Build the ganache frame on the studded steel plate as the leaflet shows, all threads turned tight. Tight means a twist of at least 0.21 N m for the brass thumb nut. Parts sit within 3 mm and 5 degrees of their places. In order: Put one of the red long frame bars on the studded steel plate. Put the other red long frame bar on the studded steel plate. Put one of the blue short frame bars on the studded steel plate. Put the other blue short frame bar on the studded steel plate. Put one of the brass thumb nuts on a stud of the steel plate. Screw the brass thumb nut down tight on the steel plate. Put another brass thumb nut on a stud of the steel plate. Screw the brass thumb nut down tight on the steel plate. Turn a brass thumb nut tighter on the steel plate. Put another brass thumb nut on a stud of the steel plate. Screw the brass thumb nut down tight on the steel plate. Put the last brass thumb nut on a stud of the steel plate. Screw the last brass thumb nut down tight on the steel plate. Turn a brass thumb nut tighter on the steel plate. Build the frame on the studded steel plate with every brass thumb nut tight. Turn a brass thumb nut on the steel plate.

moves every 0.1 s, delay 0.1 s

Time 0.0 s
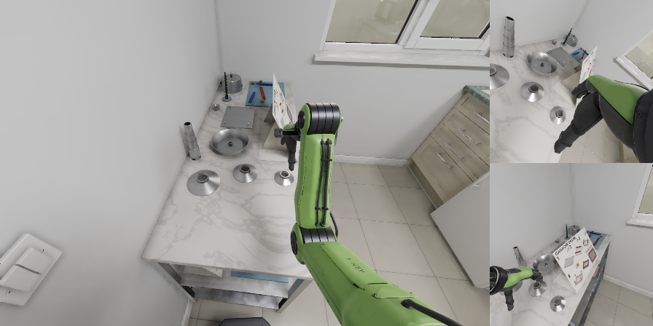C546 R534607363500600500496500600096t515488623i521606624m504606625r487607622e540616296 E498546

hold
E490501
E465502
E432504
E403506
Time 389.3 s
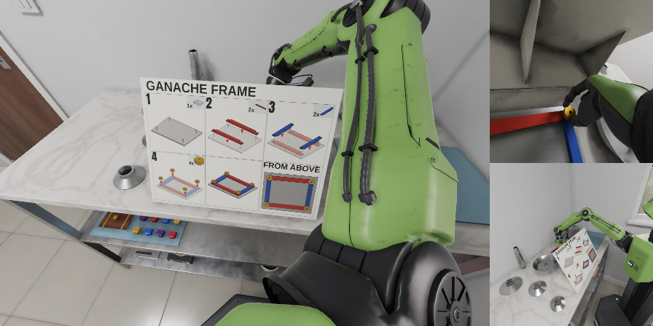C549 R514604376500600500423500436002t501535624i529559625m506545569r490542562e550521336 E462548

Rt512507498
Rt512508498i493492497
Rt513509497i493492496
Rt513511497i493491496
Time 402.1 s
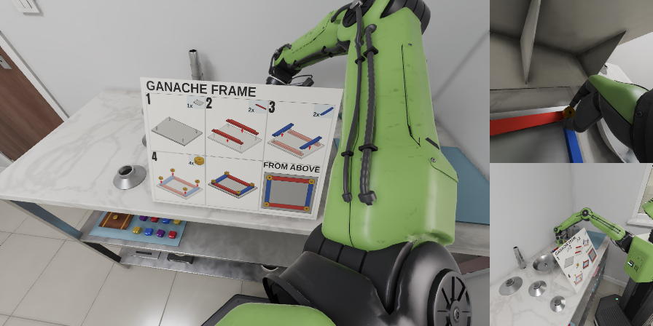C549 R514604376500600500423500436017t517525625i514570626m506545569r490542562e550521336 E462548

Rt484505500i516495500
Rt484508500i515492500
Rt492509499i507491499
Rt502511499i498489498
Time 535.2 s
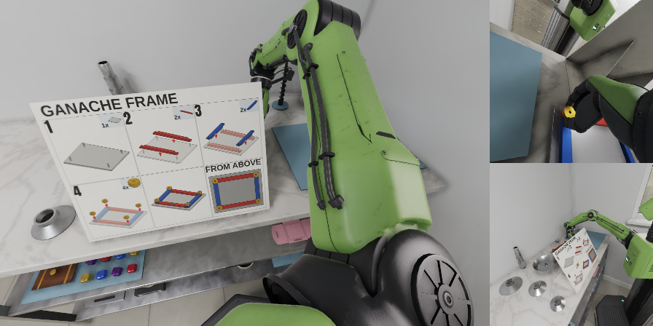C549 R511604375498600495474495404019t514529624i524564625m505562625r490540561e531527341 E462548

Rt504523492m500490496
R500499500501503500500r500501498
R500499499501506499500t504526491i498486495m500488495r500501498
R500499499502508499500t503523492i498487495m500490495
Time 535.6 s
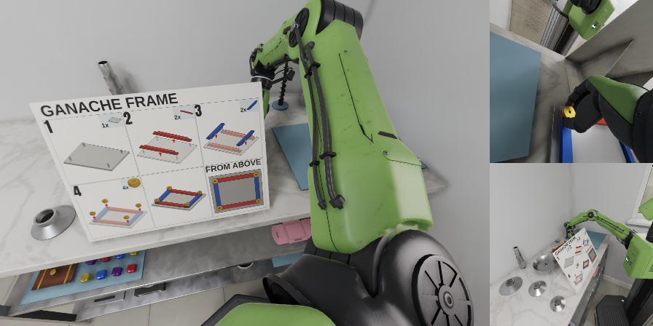C549 R511604375498600496471496404019t514529624i524564625m506562625r490542558e532526341 E462548

R500499499502508499500t504525491i498487495m500489495r500501499
R500499499502508499500t505526490i497486495r500501499
R500499499501508499500t506530489i497485495m500487494
R500499500501508499500t507533486i497483494m500485493
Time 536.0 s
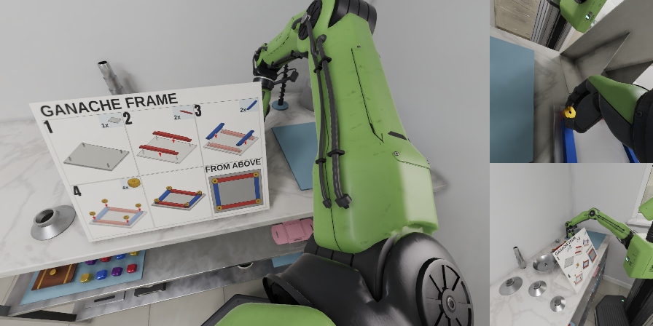C549 R511604375499600499460499408019t513528624i524563625m506562625r490543556e535524340 E462548

R500499500502508499500
R500499500502509499500i497484494
R500499500501509500500
R500499500501508500500
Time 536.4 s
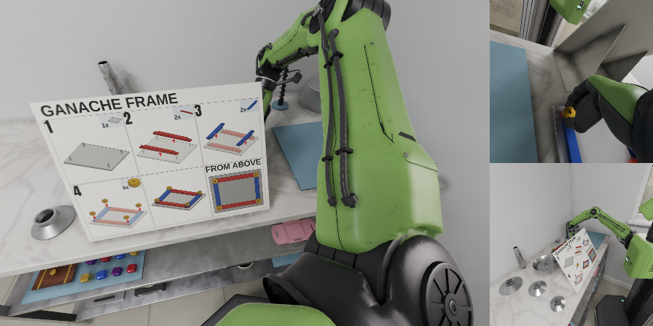C549 R511604375501600501449501414019t513529624i525562625m507563625r490543556e538522339 E462548

R500499500501508500500
R500500500501508500500
R500500500501508500500
R499499500500508500500t509533486
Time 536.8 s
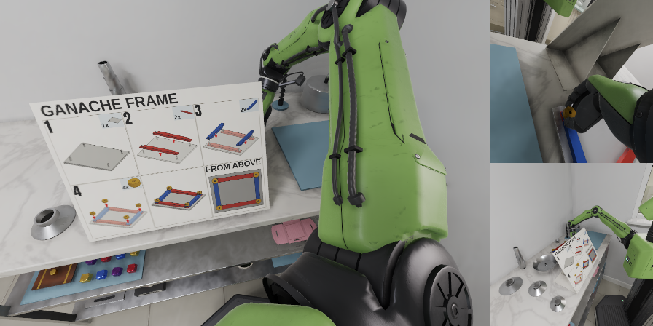C549 R511604375500600502439502421019t512529624i524562625m507563625r490543556e542521338 E462548

R499499500500508500500
R499500500500508500500
R500499501500508500500
R500499501500509500500t512533486m498483492
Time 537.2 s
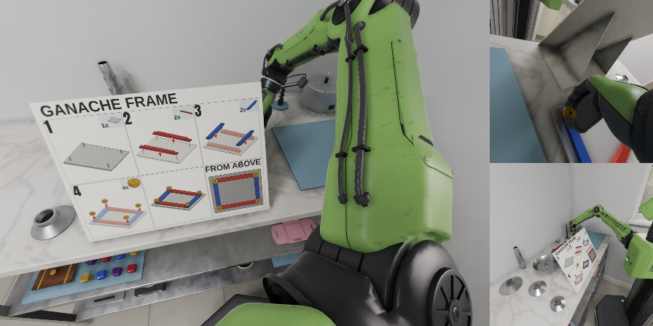C549 R511604375501600501430502428018t511529624i524562625m508563625r490543556e546520337 E462548

R499500501500510500500
R499500501500509500500
hold
Rt514533486
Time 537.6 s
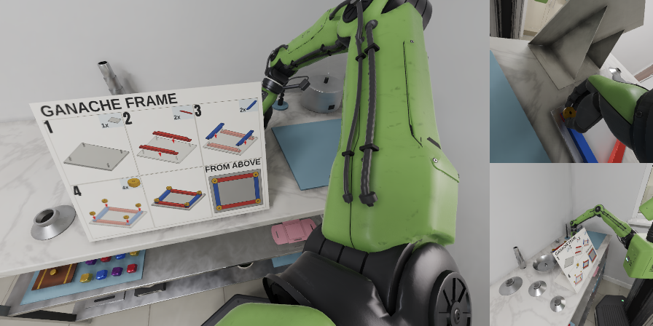C549 R511604375501600501422501437018t511529624i524562625m508564625r490543556e549520336 E462548

hold
hold
Rt515533485
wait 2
Rt508518495i498492498m498491497
Rt499500500i500499500m500499500
Rt499498500i500501500m500501500
Rt500497500i500503500m501503500
Rt501497500i500504500m500504500
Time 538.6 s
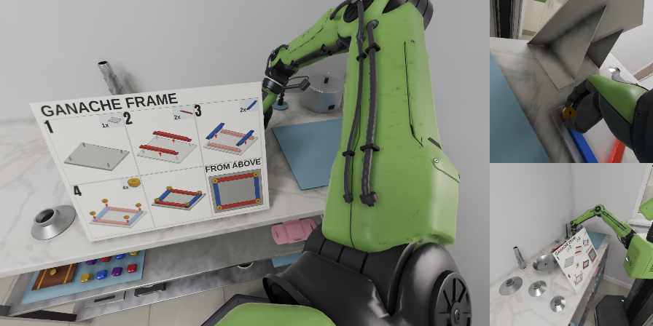C549 R511604375501600501422501437023t511527624i525564625m507565626r490543556e550520336 E462548

Rt502493500i500507500m500507500r500499502
Rt502495500i499507500r500498506
Rt502497500i499505500m499503500r500497507
Rt502500500r500498506
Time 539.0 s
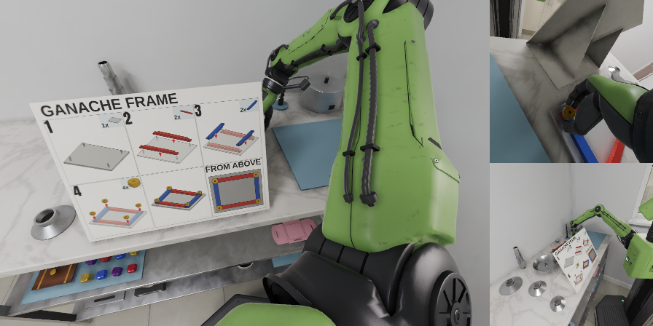C549 R511604375501600501422501437035t513521624i525571625m507572625r490541559e550520336 E462548

Ri499500500r500499505
Rr500500503
hold
hold
R500497500r500500501
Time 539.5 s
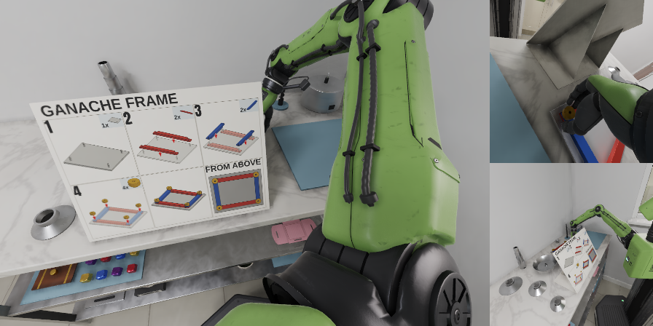C549 R511604375501600501422501437035t514521624i524572625m506572626r490540565e550520336 E462548

R500490500e501491500
R500482499e501482500
R500477499e501477500
R500477499e501478500
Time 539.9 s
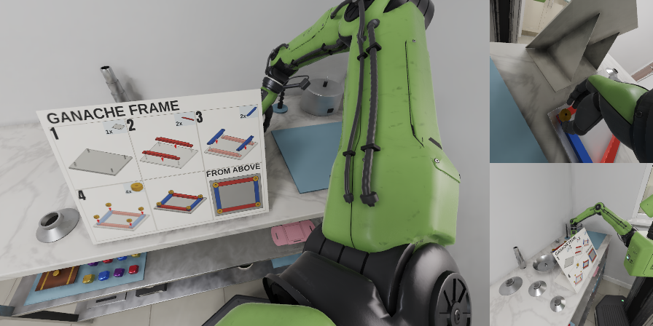C549 R511604375501600501422501437035t514521624i524572625m506572626r490540566e550521335 E462548

R500481500e501480500
R500488500e501487500
hold
hold
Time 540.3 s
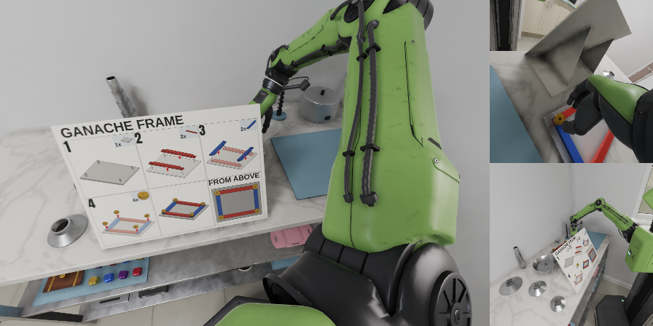C549 R511604375501600501422501437035t514521624i524572625m506572626r490540566e550520336 E462548

hold
R500499500
hold
R500499500500502500500t501497501i500504500m500504500
R500498501500506500500
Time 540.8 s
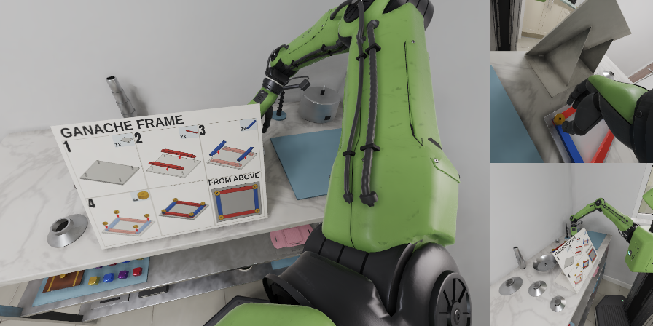C549 R511604375501600501422501438035t514521624i524572625m506572626r490540566e550520336 E462548

R500497502499510500500i500503500
R500496504499514500500t500499500
R500495505498516500500
R500496506498517501500
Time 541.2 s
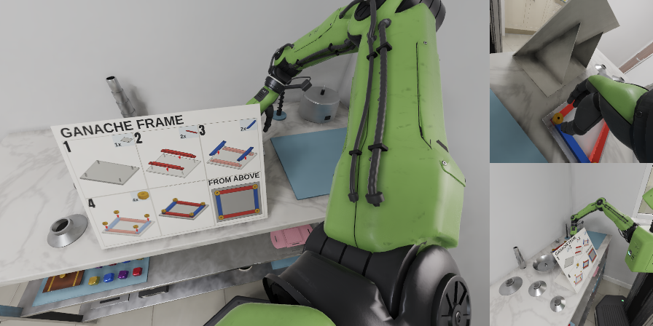C549 R511603376501600499412500452042t515518625i524575625m506576626r490540566e553519335 E462548

R499496506497518501500
R499496506497518501500
R499496507497517502500
R499496506497517502500
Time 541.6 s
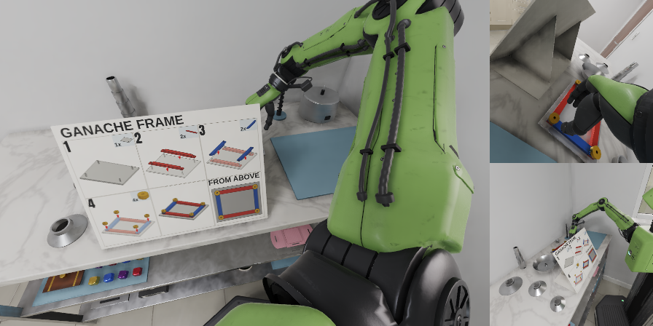C549 R510601379498600495403497476042t515518625i524575625m506576626r490540566e558520333 E462548

R499496507497517503500
R499497508497517503500
R499497509497517503500
R499498509497517503500
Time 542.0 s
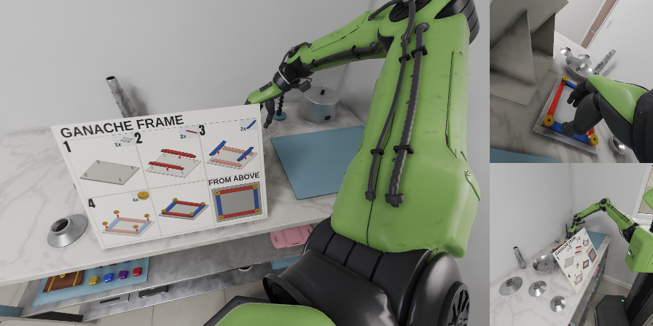C549 R510600382492599491400493502042t515518625i524575625m506576626r490540566e564521331 E462548

R500498510497517504500
R500499512498517504500
R501500514498517503500
R501501515498517503500
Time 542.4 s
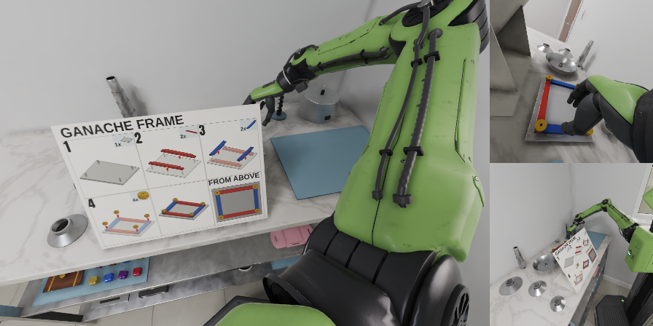C549 R509599387484598489405488528042t515518625i524575625m506576626r490540566e568523330 E462548

R501502516499517503500
R501503516498517502500
R501502515497517502500
R500502516498517501500
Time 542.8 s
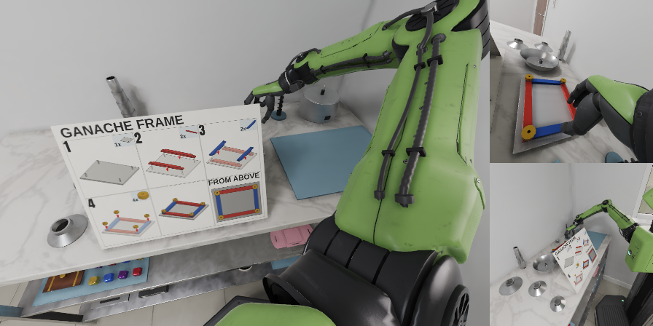C549 R510600394478597491416486552042t515518625i524575625m506576626r490540566e570525330 E462548

R500503516498517501500
R499503515497517501500
R498503515497517501500
R497502516498517502500
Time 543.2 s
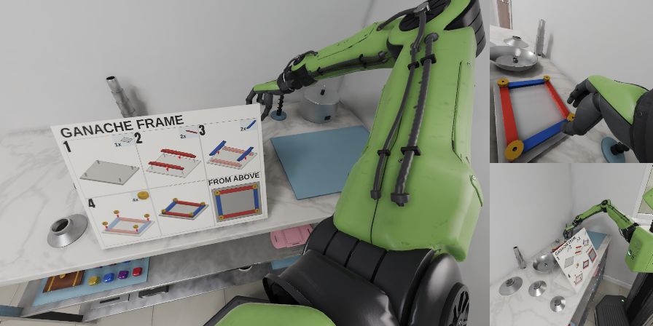C549 R510601400474596492432488572042t515518625i524575625m506576626r490540566e568524330 E462548

R497502515498518502500
R496503515498517502500
R497505514499516502500
R497509510499514502500
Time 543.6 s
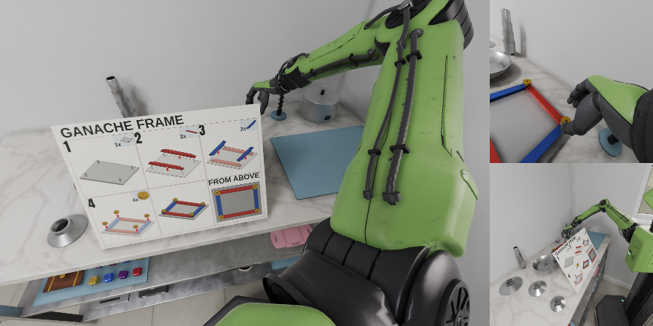C549 R508602407470595496453488587042t515518625i524575625m506576626r490540566e564523332 E462548

R498512506500511501500
R499513503500508500500
R499511501501505499500
hold
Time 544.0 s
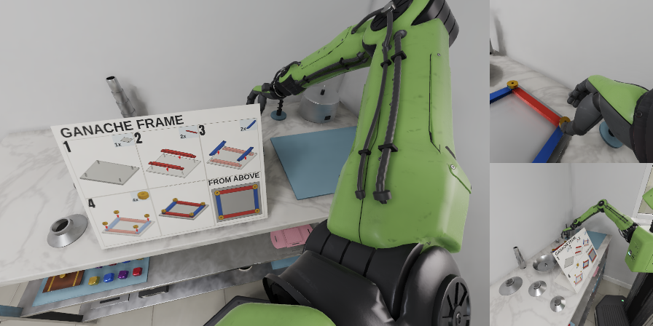C549 R508607410469595501467489594042t515518625i524575625m506576626r490540566e560523334 E462548

R500501499
R501500500500500500500
R500500500
hold
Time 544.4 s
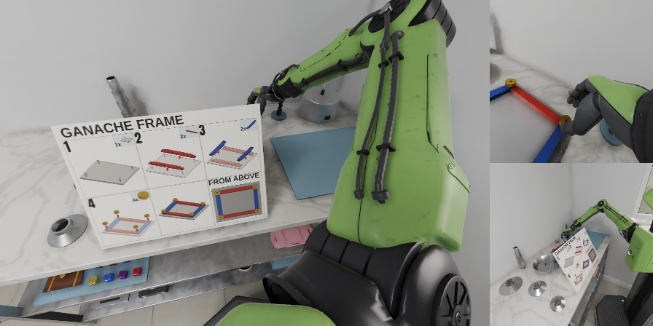C549 R508608410469595501468488594042t515518625i524575625m506576626r490540566e560524334 E462548

R500502499500500499500t500503500i500499500m500498500
R500508499500500497500t500508499i500497500m500496499r500500498
R500512500500500496500t500503500i500499500m500498500r500501500
R500512500501500496500t500499500i500499500
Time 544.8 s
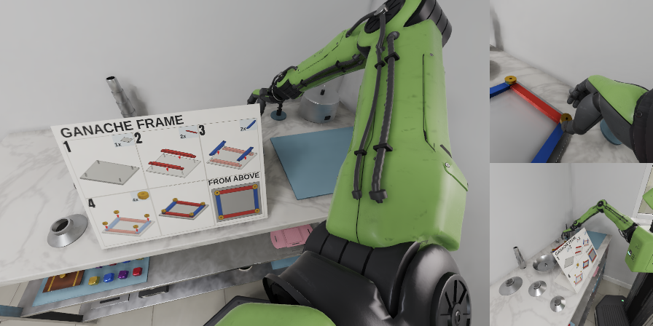C549 R508610410472596501467489594036t515523624i524574625m506573625r490540565e559524335 E462548

R499509500501500497500t500497500r500500501
R499508499500500497500
R500507500500500497500
R500507500
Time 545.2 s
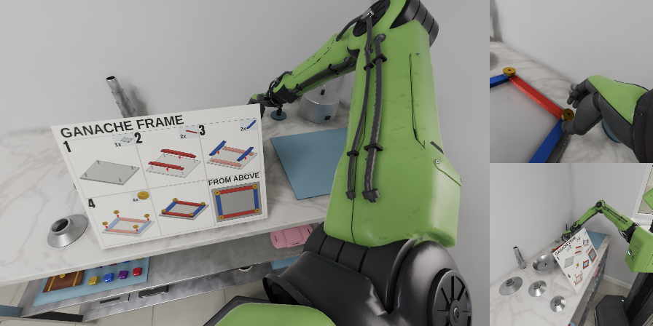C549 R508615410476597502467490594038t515520624i524574625m506573626r490540566e555525336 E462548

R499505500500500498500
hold
hold
hold
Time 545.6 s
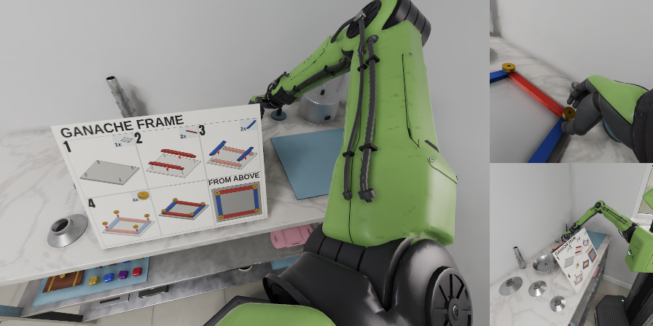C549 R508616410478598502467491594038t515520624i524574625m506573626r490540566e554525337 E462548

Rt500505500i500495500m500494500
hold
Ri500495500m500494500
Rt500504500i500495500m500494500
Rt500504500i500495500m500494500
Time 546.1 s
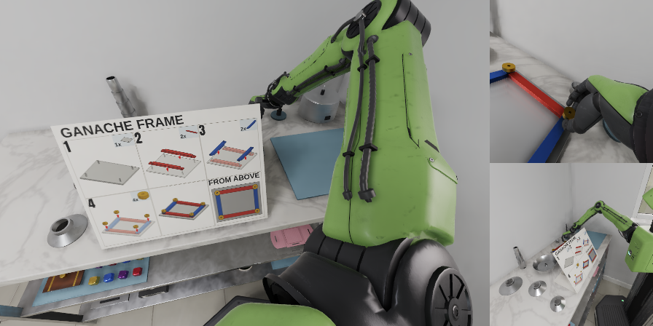C549 R508616410478598502467491594028t515525624i524568625m506567626r490540566e554525337 E462548

Ri500495500m500494500
Rt500499500i500495500m500499499
Rt501511497i499495498m500494497r500500499
Rt502524492i498489496m499488494r500500497
Rt504535486i498484494m499483492
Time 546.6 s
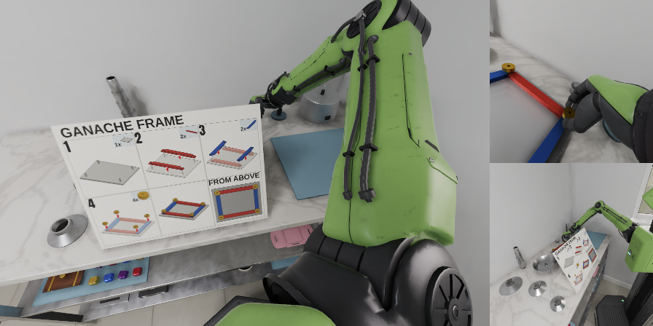C549 R508616410478598502467491594022t515527624i524564625m507564625r490540566e554525337 E462548

Ri498484494m499483492r500500497
Ri498483494m499482492r500500497
R500500500
Rr500500497
Ri496484494r500501497
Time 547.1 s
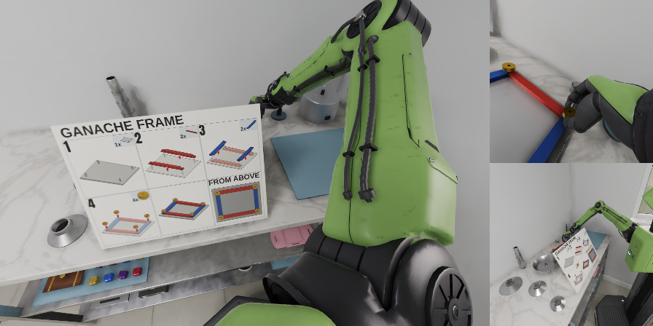C549 R508616410478598502467491594019t514529624i525563625m506563625r490540561e554525337 E462548

R500500500500499499500
R500500500500495497500r500501497
R499500500500493495500
R499501500500493495500
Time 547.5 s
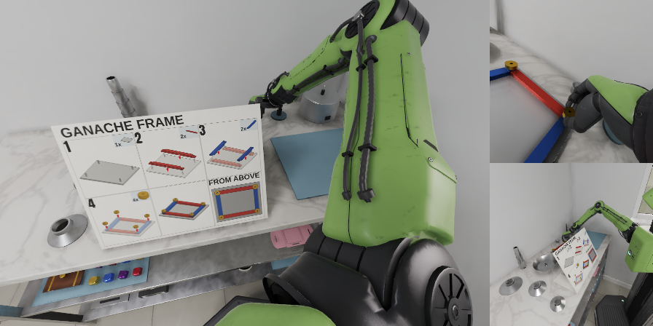C549 R508616410482598501462492592019t515529624i524564625m506563625r490541557e553525337 E462548

R499500500500493495500m499483492r500501499
R499500500500492495500
R499500500500492495500
R499500500501493495500
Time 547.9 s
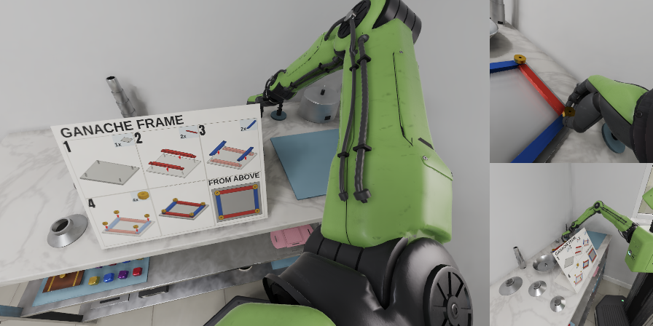C549 R508616410489599499451495587019t517529624i523564625m505562625r490542556e550525338 E462548

R499500500501493495500
R499500500500494496500
R499500500500493496500
R499500499501492495500t500532486i498483494m501485493r500501500
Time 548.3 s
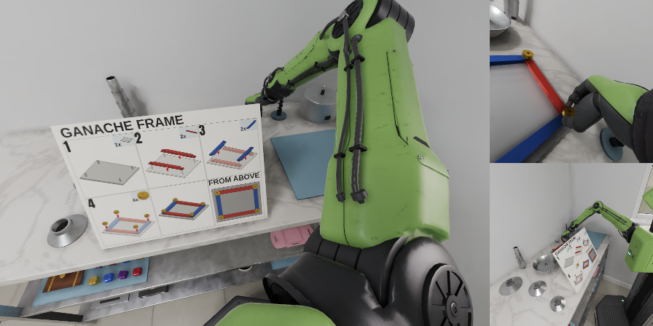C549 R508616410496600499443498582018t518529624i523563625m505561625r490542556e548525338 E462548

R499500499501492495500
R499500499500493495500t498532487
R498500499500493496500
R498500499501493496500t496532487
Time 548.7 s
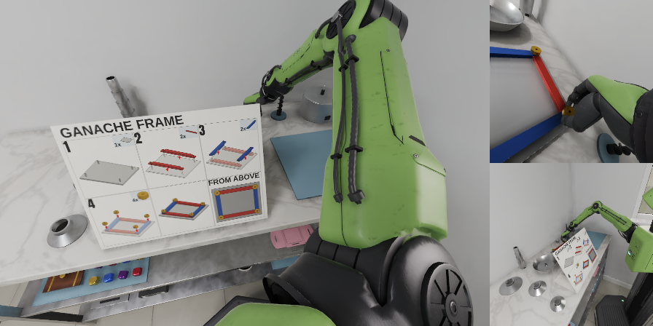C549 R508617410503600501434501575018t520529624i524563625m506561625r490543556e546525338 E462548

R499500499501493496500
R499500499500492495500
R498500498500492495500t494532486m500486494
R498500498500492496500
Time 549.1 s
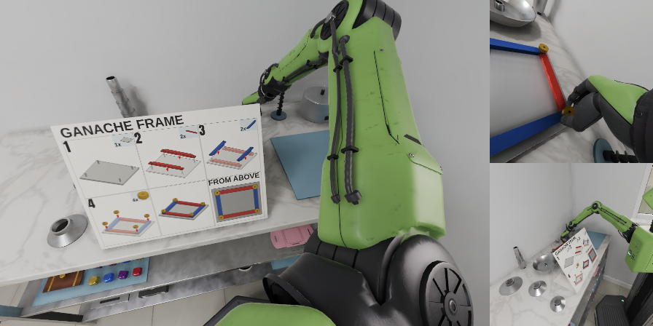C549 R507617410509600502427505568018t521529624i524563625m506560625r490543556e544525339 E462548

R499500498500492495500
R498500498500490495500
R498501498500491495500t492532486m499487494
R499501497
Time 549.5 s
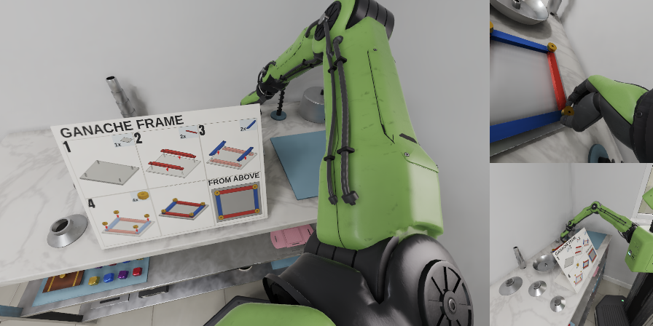C549 R507616410515599505420509559018t521529624i524564625m506560625r490543556e542525339 E462548

Rt490533485m500488494
hold
hold
R500500499500500500500t489533485
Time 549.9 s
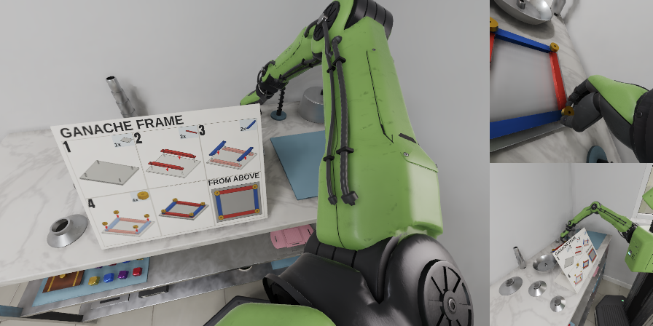C549 R507616410516599505419510558018t521529624i524564625m506560625r490543556e541525339 E462548

hold
hold
Rt489533485i497484494
R500500500500500500500
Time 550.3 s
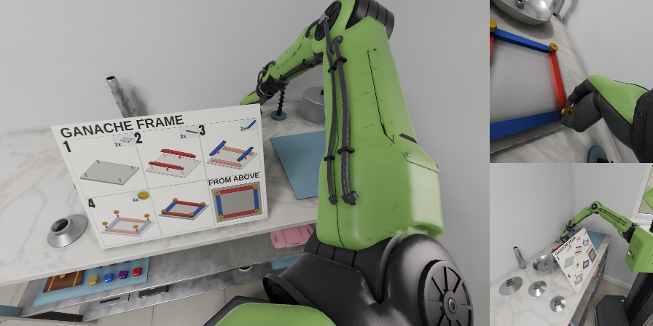C549 R507616410515599506419509558019t519529624i524564625m506561625r490543556e542525339 E462548

hold
hold
hold
Rt497524491i499488496m500490495
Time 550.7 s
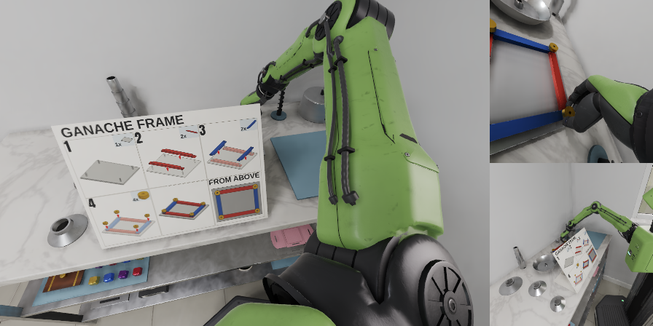C549 R507616410515599506420509559019t516529624i523563625m506562625r490543556e542525340 E462548

Rt497509498i500496499m500496499
Rt500499500i500501500m500501500
Rt499498500i499502500m500502500
Rt499497500i499503500m500504500
Rt499497500i499504500m500504500
Rt499494500i500508501m500509500r500498504
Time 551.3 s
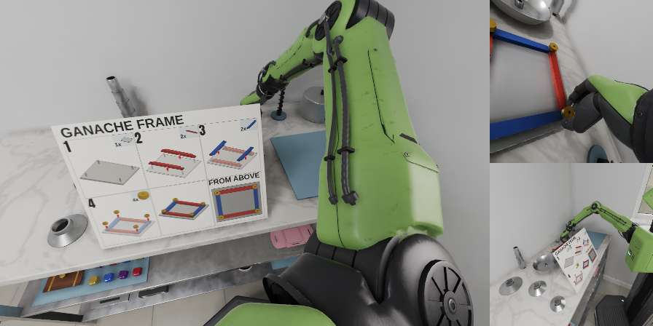C549 R507616410515599506419509559025t517526624i523566625m506564625r490543556e542525339 E462548

Rt499496500i500510501m500507500r500499505
Rt499498500i501510501r500499505
Ri501509500m500501500r500499505
Ri501504500r500499504
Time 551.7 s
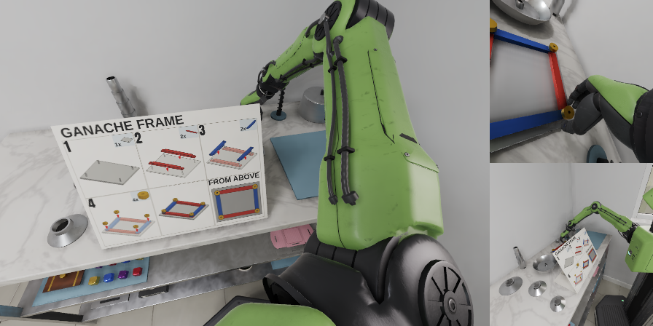C549 R507616410515599506419509558037t516521624i523574626m507572625r490542561e542525340 E462548

Ri500496500r500499504
Ri500494500
hold
Ri500497500
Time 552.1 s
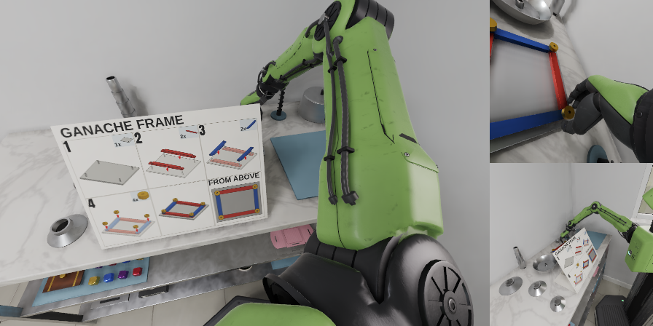C549 R507616410515599506419509558037t515521624i524574626m507572625r490541565e542525339 E462548

hold
R500500499499503502500
R500500498498508505500
R501500498498512507500i500498500
R501500499499513507500
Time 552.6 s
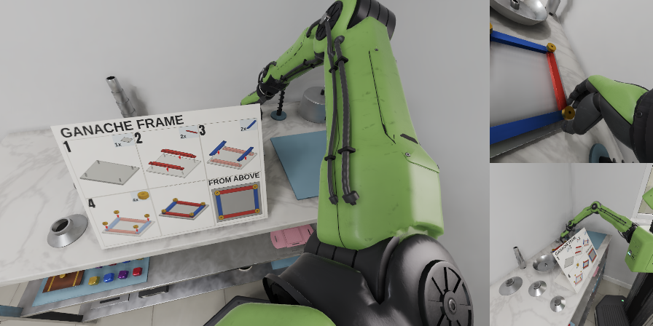C549 R507616410512599504423507563036t515521624i524572626m507572625r490541566e543525339 E462548

R502500500499512507500
R501500500499512507500i500501500
R501500500499512508500
R501500500499512508500
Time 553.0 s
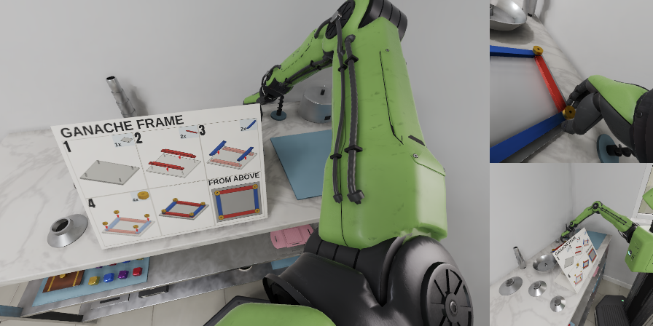C549 R508617410502600500435501576035t515521624i524571626m507572625r490541566e546525339 E462548

R502500500499513509500
R502500500499513509500
R501500500499508506500
hold
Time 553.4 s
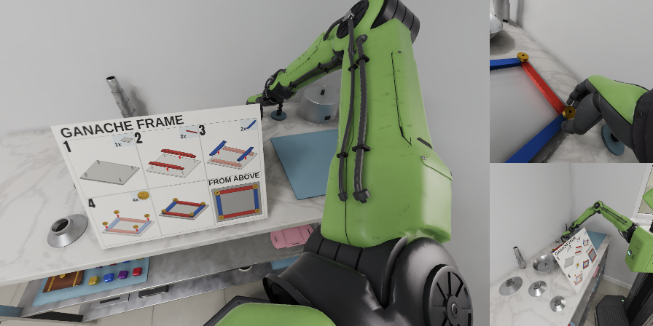C549 R508617410489599500451495587036t515521624i524572626m507572625r490541566e550525338 E462548

hold
Rt500505500i500495500m500495500
Ri500494500
Rt500505500i500494500m500495500
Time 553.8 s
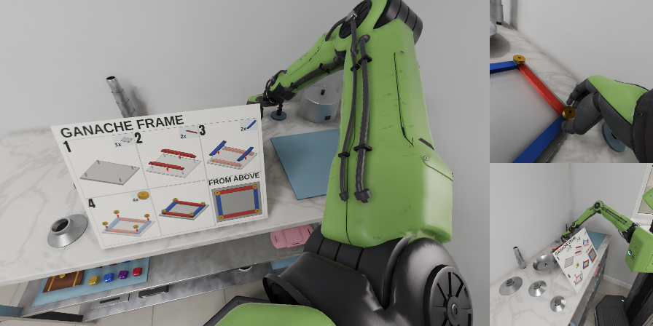C549 R508616409487599499454495588034t515522625i524571626m506571625r490541566e551525338 E462548

Rt500505500i500493500m500494500
Rt500504500i500493500m500495500
R500500500500500500500t500502500i500499500m500494500
R500500499t500507498i499495498m500497498
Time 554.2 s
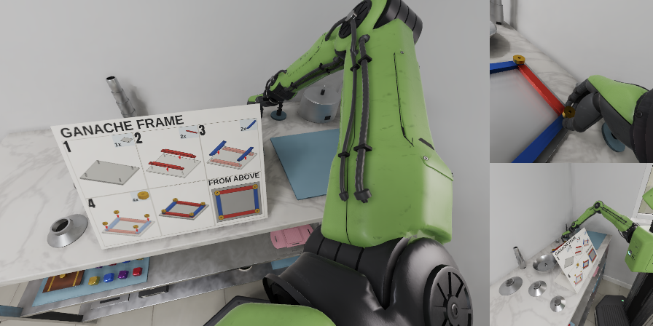C549 R508616410487599500454495588023t515527625i524565627m507565626r490541566e551525338 E462548

Rt502521493i498488495m499491495r500500498
Rt503532486i497482493m499485492r500500497
Rt504534486i497481493m499484493
Ri497480493m499484493r500500497
Rt504525491i497483495m500488495r500500497
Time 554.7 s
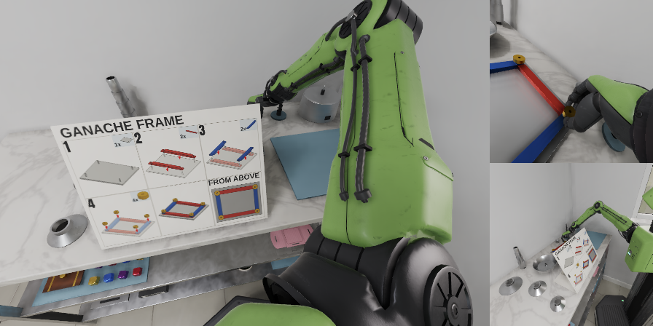C549 R508617409487599499454495588019t515530624i524564626m506564625r490541563e551525337 E462548

Rt503523492i497485495m500490496
Rr500500497
Rt503527490i497483494m500489495
Rt503523492i498485495m500490496r500501497
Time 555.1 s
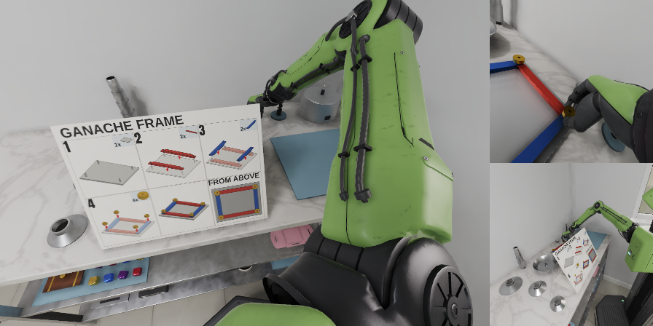C549 R508617409487599499454495588019t515529624i524564626m506563625r490541559e551525337 E462548

R499499500501496497500t503525491i497484495
R498499500501493495500t504528489i497482494m500488495r500501498
R497499500501492495500t503527490i497483494m500489496r500501498
R498499500500492495500t503525491i498484494m500490496
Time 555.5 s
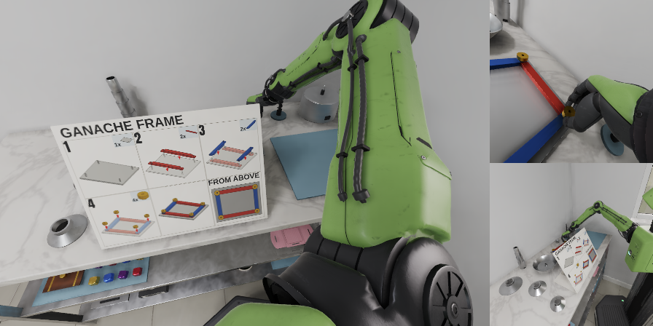C549 R508617410492600500448496585019t516529624i524564626m506562625r490542557e549525338 E462548

R498499499500492495500t503529488i497482493m500489495r500501499
R497499499501492495500t502532487i496480493m500488494
R498499499501492495500t502533486i496480493m500487494
R498499499501493495500
